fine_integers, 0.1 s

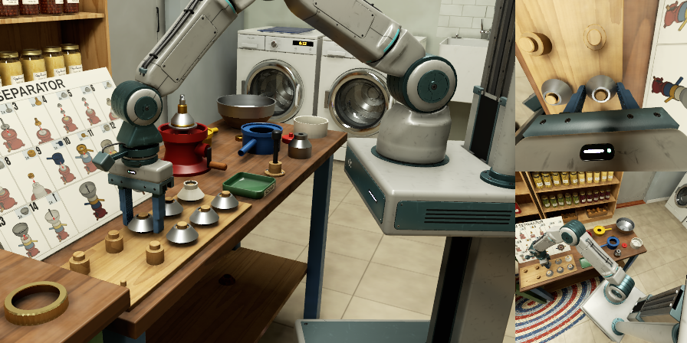R 599 169 28, 0 -1 -100, 88 -47 0, 57. Base. Camera 452 1053 451, -7 -94 -34, -100 6 3
59907,16942,2827,26865,16198,-134,5746,0,0,0

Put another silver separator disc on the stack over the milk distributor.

59879,16898,5176,26862,16190,-111,5346,-3,0,2
